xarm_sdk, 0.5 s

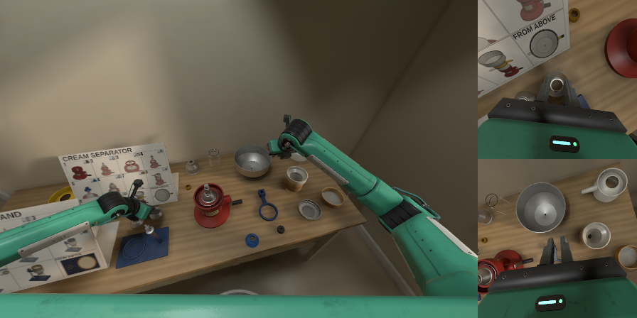R 656 -155 258, 48 8 -88, 16 -99 0, 13. L 497 376 70, 40 -19 -89, -43 -90 0, 27. Base. Camera 136 2 763, 70 0 -72, 1 -100 0
right.set_servo_cartesian([656.4, -154.5, 258.4, 179.9, -28.8, 9.5])
right.set_gripper_position(103)
left.set_servo_cartesian([496.6, 376.1, 70.3, 180.0, -26.6, -25.7])
left.set_gripper_position(210)
base.move(0.0, 0.0, 0.0)

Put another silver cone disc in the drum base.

right.set_servo_cartesian([656.6, -154.9, 258.2, 180.0, -28.8, 9.4])
left.set_servo_cartesian([511.3, 303.4, 165.1, 179.9, -26.6, -22.4])
left.set_gripper_position(125)
base.move(0.1, -0.2, 0.0)
